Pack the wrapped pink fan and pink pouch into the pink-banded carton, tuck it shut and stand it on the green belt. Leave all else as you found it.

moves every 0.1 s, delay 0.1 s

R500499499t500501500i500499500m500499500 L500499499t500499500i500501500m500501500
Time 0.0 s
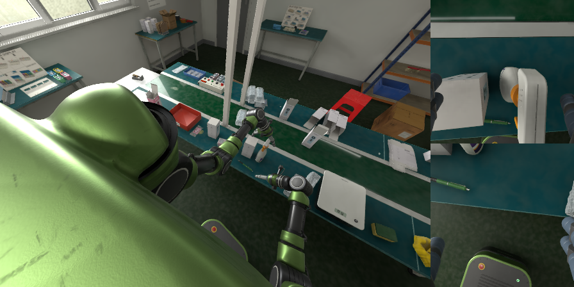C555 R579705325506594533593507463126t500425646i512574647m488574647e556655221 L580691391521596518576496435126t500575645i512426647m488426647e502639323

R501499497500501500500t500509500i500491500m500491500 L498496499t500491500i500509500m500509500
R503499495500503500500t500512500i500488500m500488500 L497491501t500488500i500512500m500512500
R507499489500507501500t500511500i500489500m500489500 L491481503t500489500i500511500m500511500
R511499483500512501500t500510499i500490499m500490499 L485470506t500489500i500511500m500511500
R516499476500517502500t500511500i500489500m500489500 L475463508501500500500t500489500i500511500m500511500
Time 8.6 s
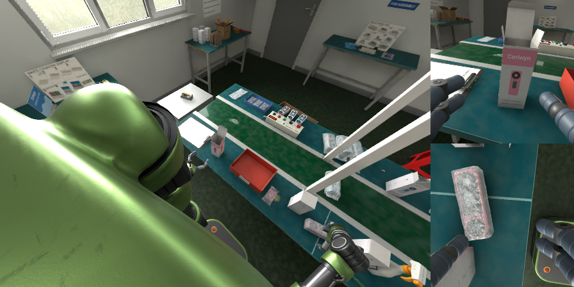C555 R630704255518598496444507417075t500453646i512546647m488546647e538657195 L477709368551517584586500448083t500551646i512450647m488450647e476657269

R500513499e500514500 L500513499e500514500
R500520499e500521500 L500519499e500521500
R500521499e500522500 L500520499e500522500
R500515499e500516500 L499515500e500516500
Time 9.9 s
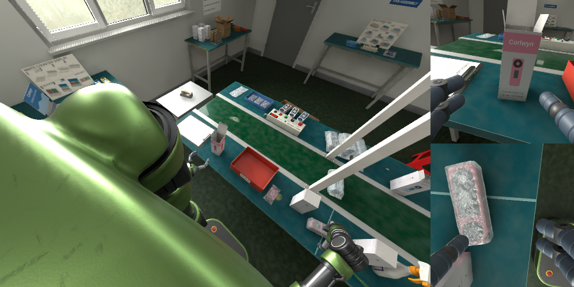C555 R631704256520598496445508417075t500453646i512546647m488546647e539657195 L478709369551517584586500448083t500551646i512450647m488450647e476657269

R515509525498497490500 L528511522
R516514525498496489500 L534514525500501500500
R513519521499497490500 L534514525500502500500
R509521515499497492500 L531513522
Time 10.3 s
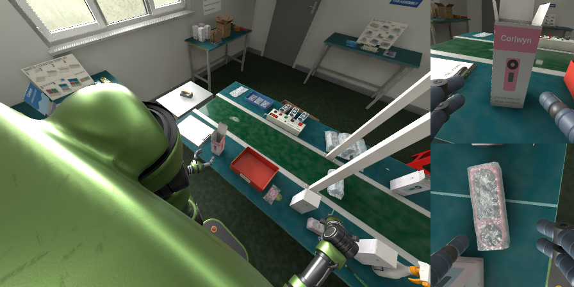C555 R636707264530595495449511415075t500453646i512546647m488546647e542658197 L487713376552517584585500447083t500551646i512450647m488450647e473657271

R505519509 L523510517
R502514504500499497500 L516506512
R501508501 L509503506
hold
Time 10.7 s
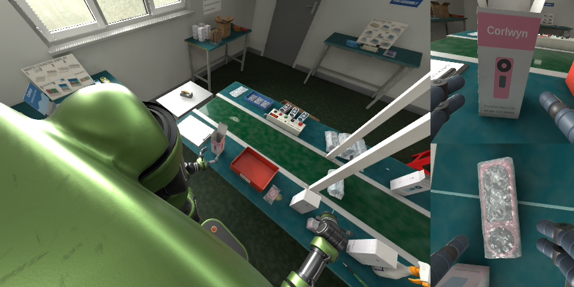C555 R638713267536593494451513414075t500453646i512546647m488546647e544658198 L495716382553517583584500446083t500551646i512450647m488450647e470658276

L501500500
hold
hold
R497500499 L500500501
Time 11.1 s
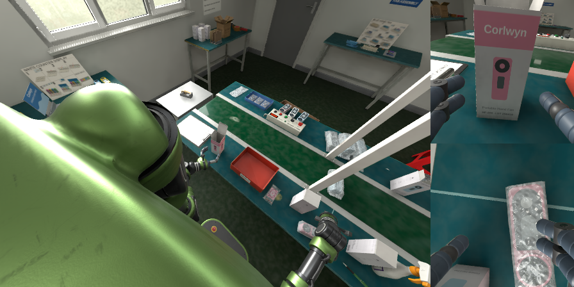C555 R638714267536593495451514414075t500453646i512546647m488546647e544658199 L496717382553517583584500446083t500551646i512450647m488450647e470658277

R492500498 L502501504
R485500496 L504503508
R478501494500499500500 L507504512500501500500
R473504492 L509504516
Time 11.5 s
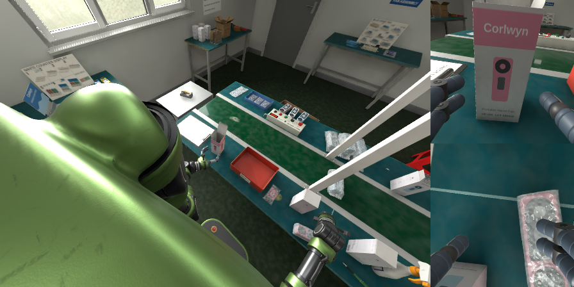C555 R635714267536593495451514414075t500453646i512546647m488546647e543658198 L496717384553517583584500446083t500551646i512450647m488450647e469658278

R472507492 L510504518
R476513494 L511504519
R484517496 L512504518
R492523498 L512503518
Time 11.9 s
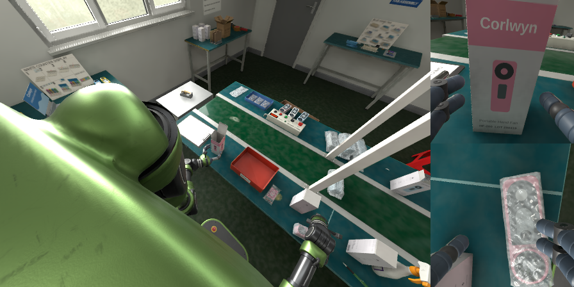C555 R628716265536593495452514413075t500453646i512546647m488546647e538657192 L500719390554517583584500446083t500551646i512450647m488450647e468658284

R497526500 L512503517
R499532500 L511503517
R500537501 L510503515499500500500
R502500500500500500500m500500505 L501500499500500500500
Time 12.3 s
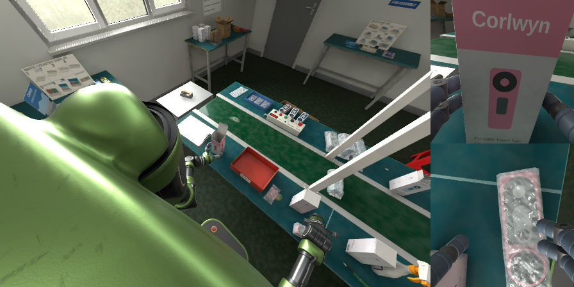C555 R628719266536593493453511412075t500453646i512546647m488546642e541657194 L505720396554517583584500446083t500551646i512450647m488450647e469657292

R503502501500500500500m500499507
Rm500500508
Rm500500505
hold
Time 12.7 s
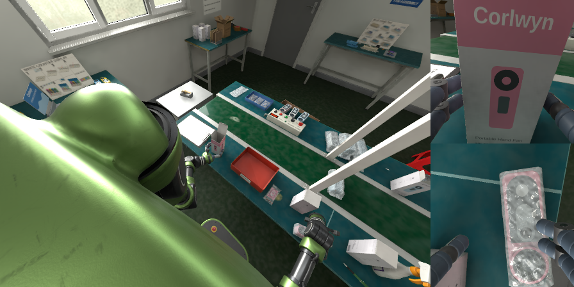C555 R628718266534593490454508412076t500453646i512546647m488548647e541657194 L503720394553517583584500446083t500551646i512450647m488450647e468657290

R501505497
R501505497m500497502
R501504498
R501504498m500497501
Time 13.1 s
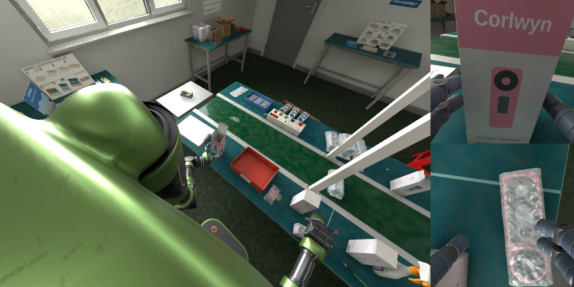C555 R628717266535593491453509412076t500453646i512546647m488547648e541657194 L503720394553517583584500446083t500551646i512450647m488450647e468657291

R501503498
R500502498m500497500
R500501498
Rm500497499
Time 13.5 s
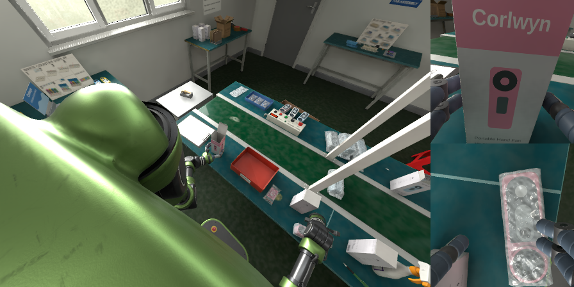C555 R627717266535593491453509412075t500453646i512546647m488546648e540657193 L503720394553517583584500446083t500551646i512450647m488450647e468657291

R500500499
R500498499
R500495499m500499499
R499490499m500500499
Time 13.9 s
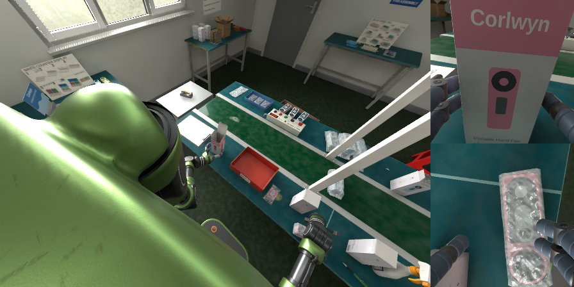C555 R627717266536593492453510412074t500453646i512546647m488544647e539657193 L503720394553517583584500446083t500551646i512450647m488450647e467657290

R498485498m500502500
R495485497499500501500m500502500
R490488496498500503500
R484494495497499505500
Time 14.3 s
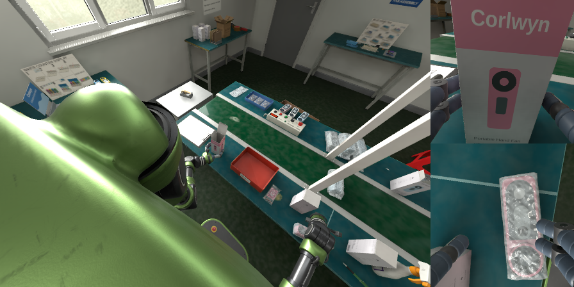C555 R626713265536593492454510412075t500453646i512546647m488545647e539657192 L503720394553517583584500446083t500551646i512450647m488450647e468657290

R479499493496499506500
R479502493496499506500
R482503493
R488502495498500503500
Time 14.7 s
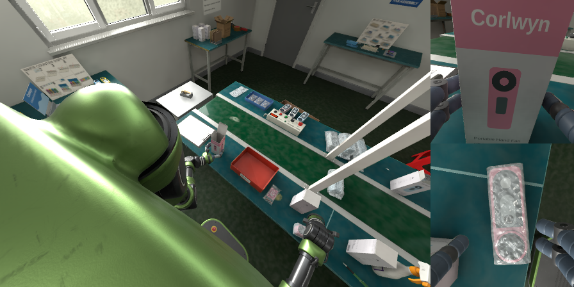C555 R620713263530595488454504411075t500453646i512546647m488545647e538657190 L503720394553517583584500446083t500551646i512450647m488450647e467657290

hold
hold
hold
hold
hold
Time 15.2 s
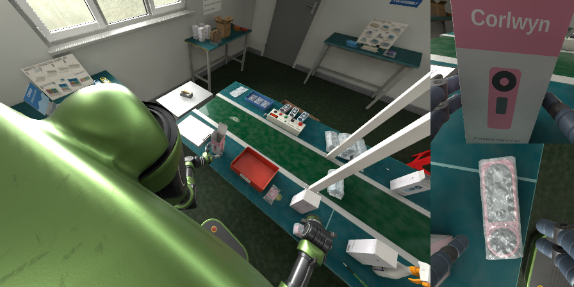C555 R618713263528595487454502411075t500453646i512546647m488545647e537656189 L503720394553517583584500446083t500551646i512450647m488450647e467657290

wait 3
R501502499
R501504499
R501508498
R500512498
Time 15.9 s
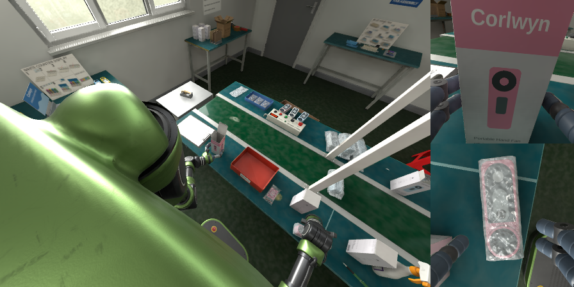C555 R618714263528595487454502411075t500453646i512546647m488545647e537656190 L503720394553517583584500446083t500551646i512450647m488450647e468657290

R501517498499500501500
R501521499
R502523499
R501524499
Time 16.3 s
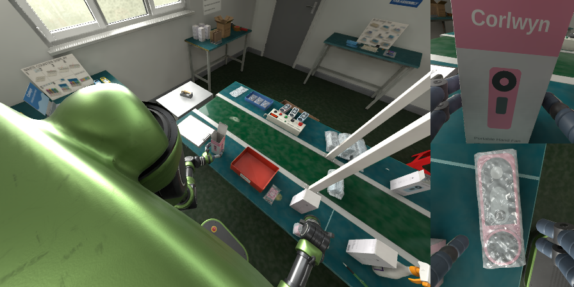C555 R619719262527595486454500411075t500453646i512546647m488545647e538657190 L503720394553517583584500446083t500551646i512450647m488450647e468657291

R501522498
R501519499
R501514499
R500510499500501500500
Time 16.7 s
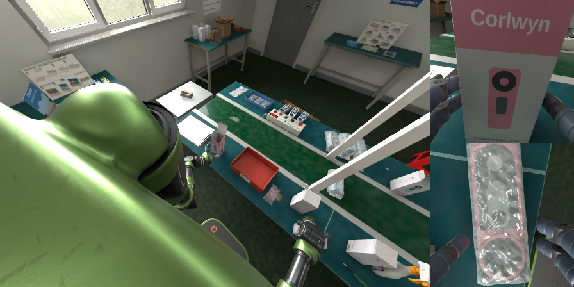C555 R619726262527595486454500411075t500453646i512546647m488545647e539657191 L503720394553517583584500446083t500551646i512450647m488450647e467657290

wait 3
R500500499
hold
hold
L501500501
